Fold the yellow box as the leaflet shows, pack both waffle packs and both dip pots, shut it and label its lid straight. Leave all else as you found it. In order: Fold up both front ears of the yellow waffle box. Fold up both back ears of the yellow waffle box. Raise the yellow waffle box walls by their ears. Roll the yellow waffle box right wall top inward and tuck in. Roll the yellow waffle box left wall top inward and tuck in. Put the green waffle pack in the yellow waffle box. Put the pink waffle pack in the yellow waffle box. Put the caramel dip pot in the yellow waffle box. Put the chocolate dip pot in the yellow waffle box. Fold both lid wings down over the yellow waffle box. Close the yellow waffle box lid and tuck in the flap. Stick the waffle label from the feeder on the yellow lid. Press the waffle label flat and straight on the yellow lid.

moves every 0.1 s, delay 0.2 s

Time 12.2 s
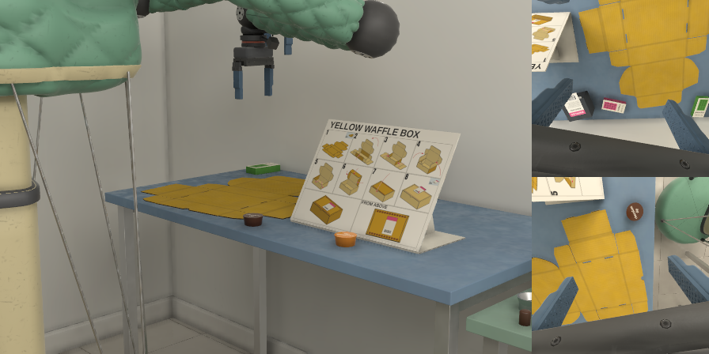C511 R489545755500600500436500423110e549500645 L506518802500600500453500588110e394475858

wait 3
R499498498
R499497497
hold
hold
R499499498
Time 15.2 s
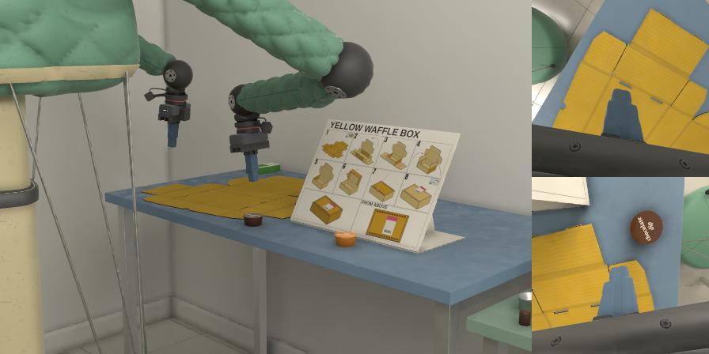C511 R489604754511599490437499423000e538521648 L423591821487599506545500589000e328473855

R499528499 L465552506501512502500
R499524499 L474549504501508501500
R501518499 L486538502501504500500e513517501
R500515499500500500500 L493528501501502500500
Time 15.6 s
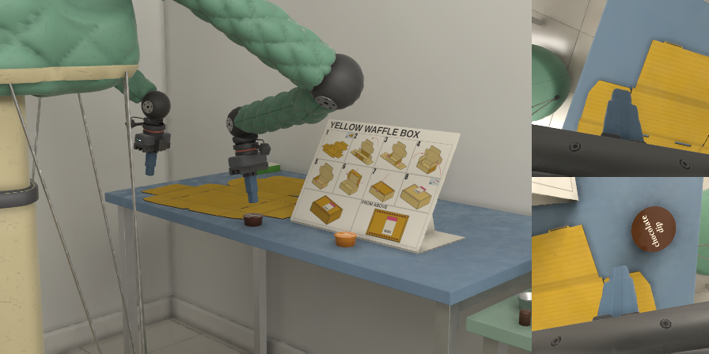C511 R489618754513599489437500423000e534527650 L406613825486599510561501579000e324475853

R500512499 L499518499
R499510498 L499513498
R499510498 L499510499
R499509499 L499508499
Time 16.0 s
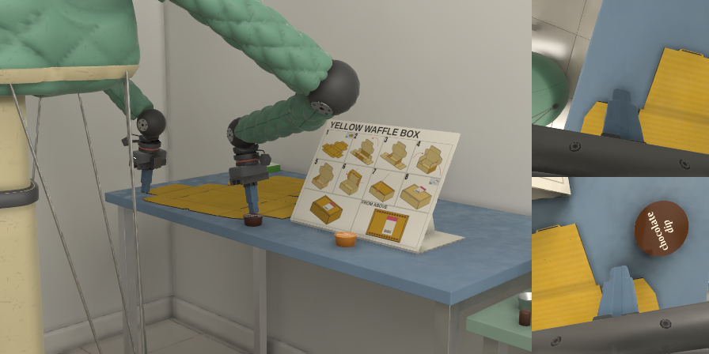C511 R489624755513599489437499423000e531530651 L404624825486598511563500577000e328481853

L500504498
hold
R500499499
hold
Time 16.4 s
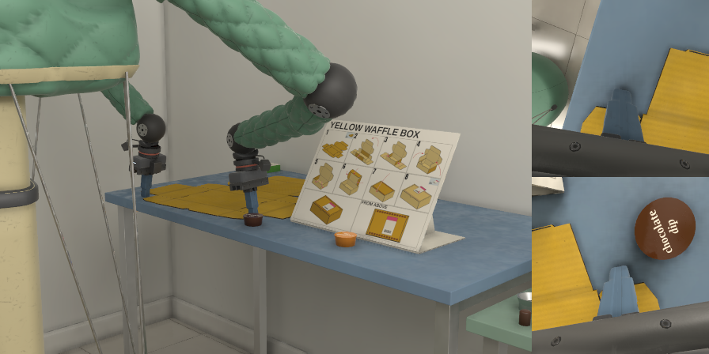C511 R489627754513599489437499423000e530532651 L403627825486598511563500577000e329483853

hold
R500501499 L500501499
R500502499 L500502499
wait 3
R496502502500500499500 L504501496
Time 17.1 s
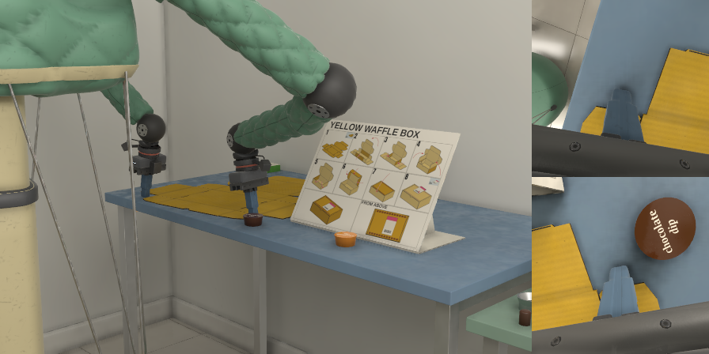C511 R489627754513599489437499423000e530532651 L403627825486598511563500577000e329483853

R493501505 L508500494
R492500506 L508499493
R494500504500500500500
R496498501500500499500 L502497497501500500500
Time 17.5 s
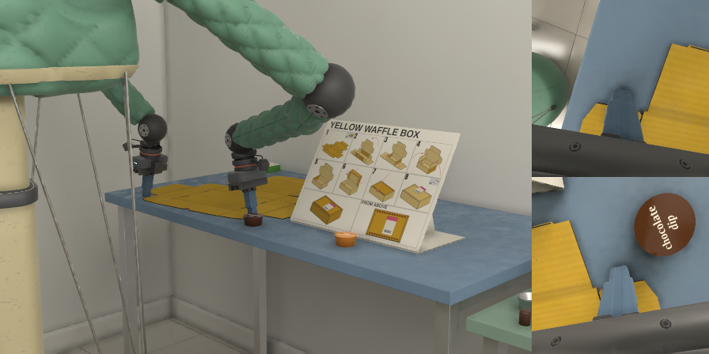C511 R488627755514598488437500423000e530532652 L405627824486598511563500577000e330484853

R495496501499500498500e498497511 L503495497502500501500
R495493501498500498500 L503492496502501503500
R495491502498500497500 L504490495503501503500
R495490502497500496500 L504490494504500504500
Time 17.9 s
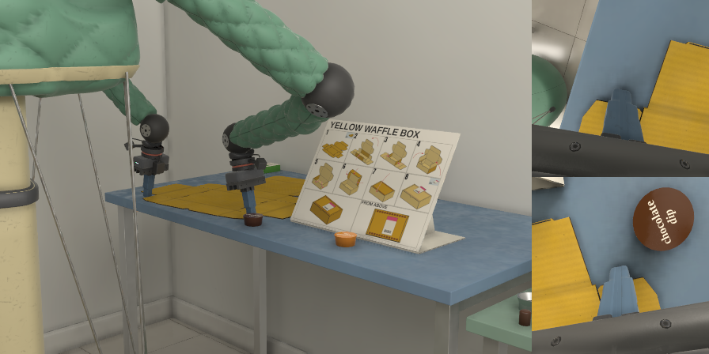C511 R487627756517598486436500423000e529532655 L405627824484598514563500577000e331485853

R495490502497500495500 L505490494504500505500
R495490503496500495500 L505490494504500505500
R494490503496500495500 L505490494504500505500
R494490504496500495500 L505491494504500504500
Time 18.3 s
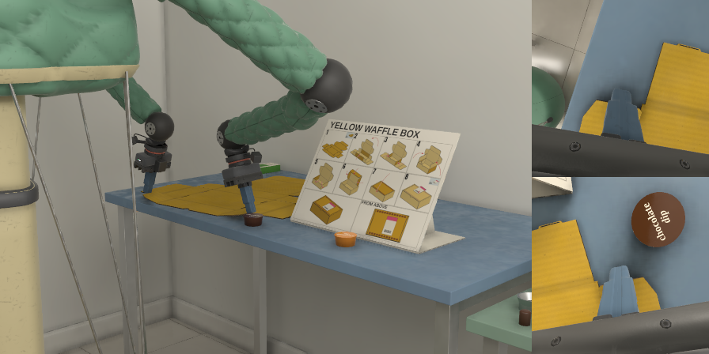C511 R487624756524595480436500423000e529530660 L405623824476595520564500577000e334486854

R494490504496500495500 L505491494504500504500
R493490504497500496500 L505490494503500504500
R493491504497499496500 L505490494503500504500
R494492503497499496500 L505492494503500504500
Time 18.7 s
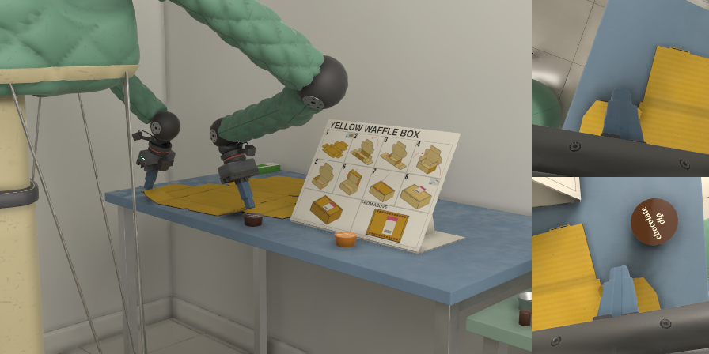C511 R486620757532591473436500423000e527529666 L406620823468591527564500577000e338489854

R495493503498500497500 L504493495503500503500
R496495502 L503496495501500501500
R497498501501500500500 L503498496
hold
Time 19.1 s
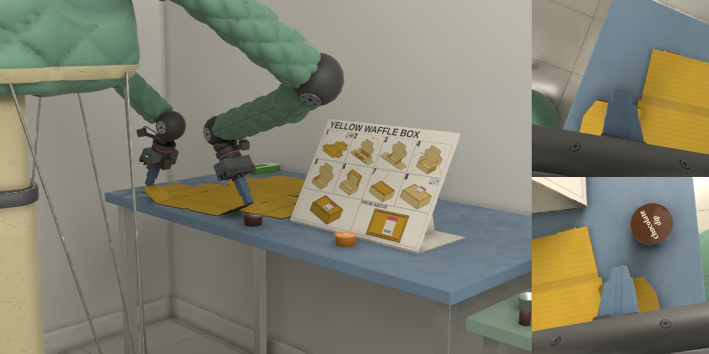C511 R486618757538587468436500423000e525527672 L407617823462587532564500577000e341491854

hold
R504501495505500507500 L495501502495500494500
R510505489509500512500 L489505507490500488500
R512513488512500515500 L487512508488500485500
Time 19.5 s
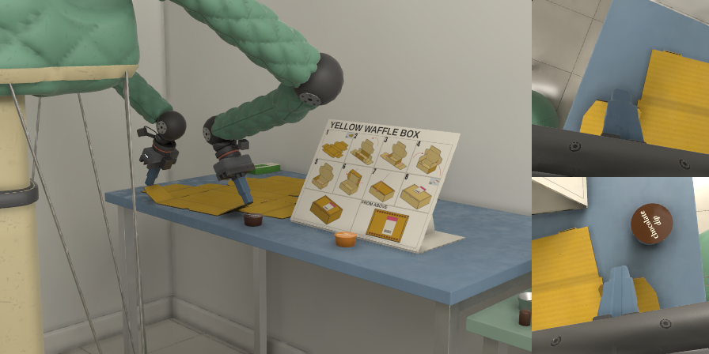C511 R486617757538587469436500423000e525527672 L407617823462587531564500577000e342492854

R507520491513500515500 L491519505487500484500
R502519496513500515500e504510467 L496518501487500485500
R499514500513500514500e503508471 L500513499488500485500
R495507505512500514500 L505507495489500486500
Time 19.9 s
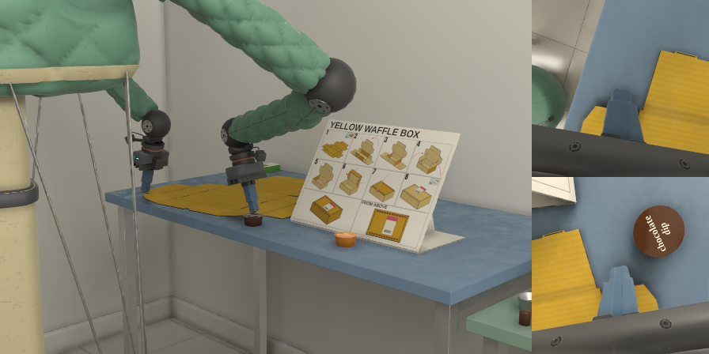C511 R489624754519597484436500423000e530530656 L403624826481597516564500577000e331484853

R491502507510500512500 L508502492490500488500
R492499505507500508500 L507498494494500492500
R497497501 L503497496
R497492501 L503492495
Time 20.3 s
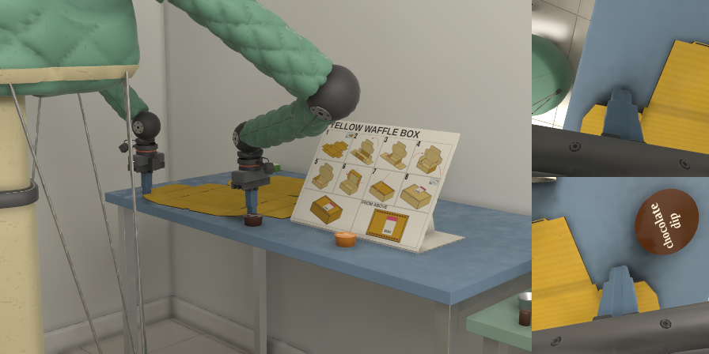C511 R487627756501600498436500423000e531533646 L405627824498600501564500577000e325480853

R496487502 L504487495
R493483504 L506482494
R491480506500500500500 L508480492
R487477509 L512478489
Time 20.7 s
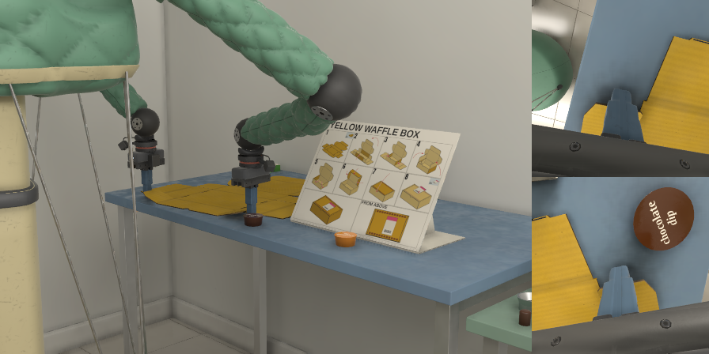C511 R487624756500600500436500423000e532532644 L405624824500600500564500577000e323478852

R483477512 L515478485
R479481515 L520481482
R476486518 L523485479
R475492519 L525492478e522513505
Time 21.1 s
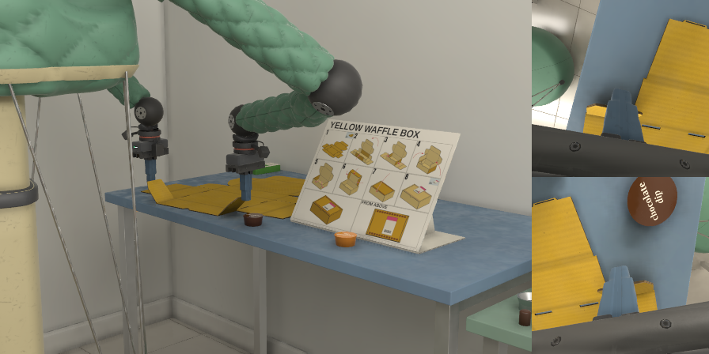C511 R482615760500600499436500423000e532530647 L410615820500600501564500577000e322475852

R474496520 L526497477e524516505
R472503521 L527503476
R473508520 L525508477
R476515517e481510527 L522515479
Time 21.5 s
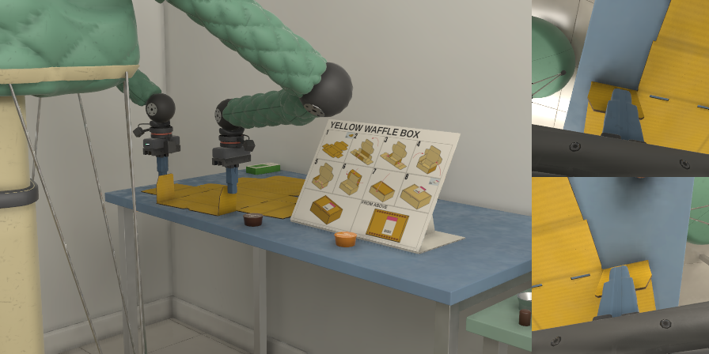C511 R472613769500600499436500423000e528532656 L421613812500600500564500577000e329479854

R479520515e481510524 L520520481
R485522511 L514522486
R490520506 L509520491
R495513502 L504513495
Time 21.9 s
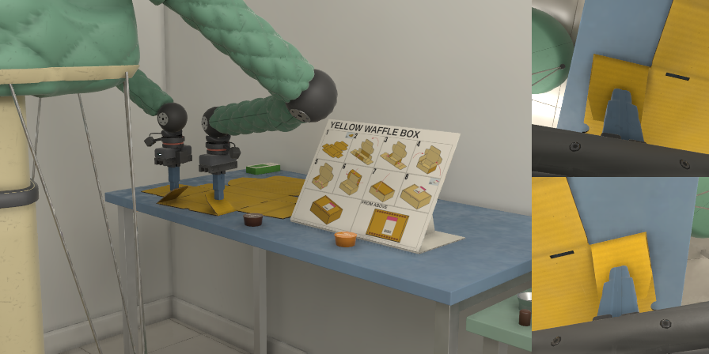C511 R463620776500600499436500423000e521536666 L430620804500600500564500577000e339490854

L500503498
R503488496 L495488502
R508476492 L491476506
R515470487 L485470511
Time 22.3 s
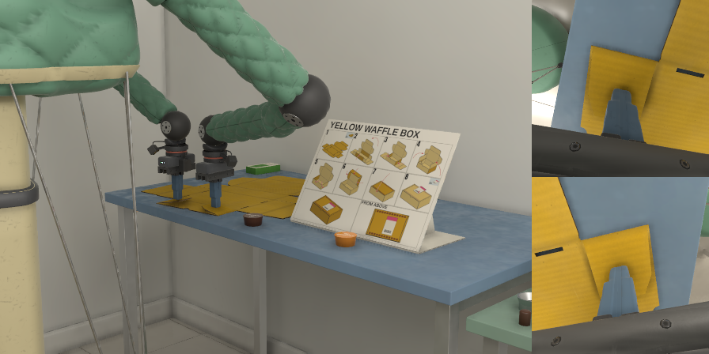C511 R461625777500600500436500423000e518539668 L431624803500600500564500577000e343495853

R520473483 L481472515
R528480481 L477480523
R535488482 L477489530
R541497490e514487488 L483498538
